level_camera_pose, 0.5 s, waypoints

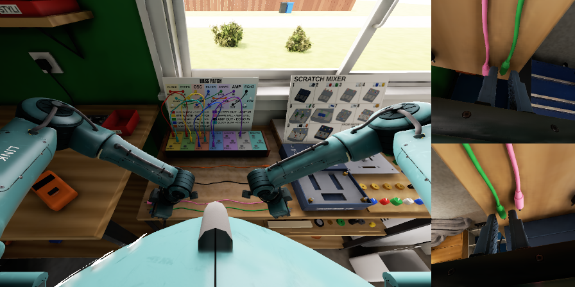R 247 535 206, 60 80 0, 0 0 100, 17. L -217 535 201, -60 80 0, 0 0 -100, 17. Base. Head 0 46. Camera 559, 0 72 70, 100 0 0
R562634301560580500500500600017 L446634300440580500500500400017 B500500500 E500500

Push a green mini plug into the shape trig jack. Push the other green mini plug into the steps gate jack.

R562636301560580500500500600000 L446637300440580500500500400000 E500499
